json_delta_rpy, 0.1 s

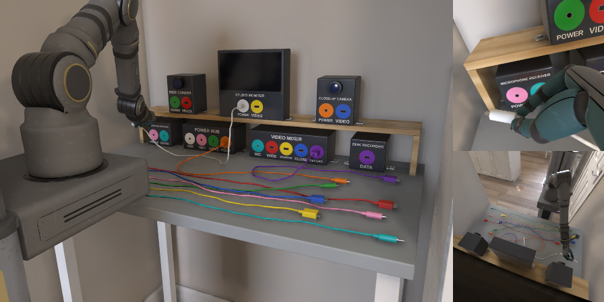R 574 272 99, 28 78 -56, 93 -37 -6, 0, tips 13 31 104, 14 47 105, 5 37 57. Base. Camera -395 -588 363, 84 46 -28, 47 -88 -3

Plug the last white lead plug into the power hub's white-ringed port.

{"arm": {"position": {"x": 0.2, "y": -9.9, "z": 1.3}, "rotation": {"roll": 0.3, "pitch": 0.1, "yaw": -4.2}, "middle": {"middle_x": 0.0, "middle_y": 0.0, "middle_z": -1.0}}}
